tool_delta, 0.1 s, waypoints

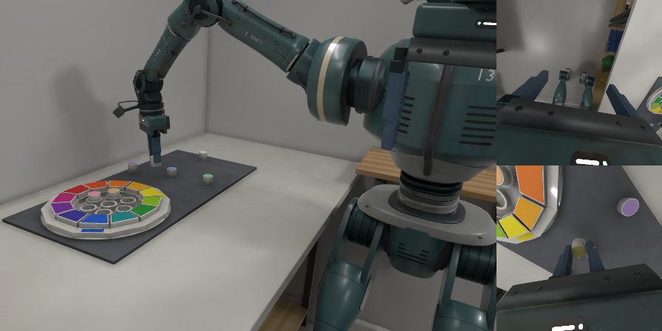R -237 352 1048, 9 99 -5, -48 9 87, 27. L 198 88 343, 0 100 0, -85 0 52, 110. Base. Camera 1215, 2 32 95, 100 -7 0

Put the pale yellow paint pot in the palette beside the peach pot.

R560428504504498472474 L500500501 B500500500
